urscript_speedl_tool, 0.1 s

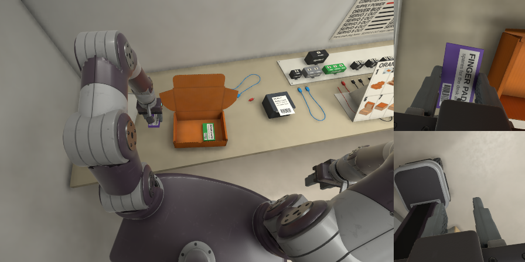R 407 635 144, 1 100 0, 98 -1 -22, 38. L -192 701 450, -1 100 4, 100 1 4, 48. Base. Camera 826, 0 88 48, 100 0 0

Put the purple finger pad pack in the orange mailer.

speedl(in_tool([0.000, 0.005, 0.002, 0.00, 0.00, 0.00]), a=5) # right
rq_move(151) # right
speedl(in_tool([-0.036, 0.295, 0.015, 0.09, 0.49, 0.02]), a=5) # left
rq_move(150) # left
set_base([0.000, 0.000, 0.00])
